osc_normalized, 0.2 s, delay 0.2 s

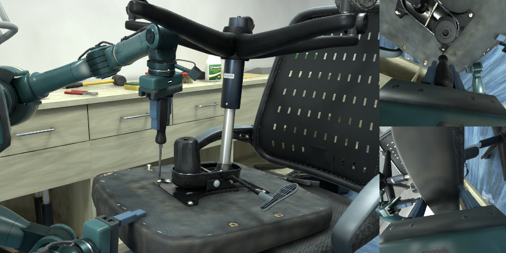R 513 -163 609, 55 83 -9, -8 -6 -100, 73. L 535 37 798, -6 11 -99, -51 -86 -7, 30. Camera 667 -841 988, -7 97 -22, 100 7 -1

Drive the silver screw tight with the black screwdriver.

[0.000, 0.000, 0.000, 0.000, 0.000, 0.000, -0.14, 0.003, -0.005, -0.003, 0.042, -0.076, 0.657, 1.00]
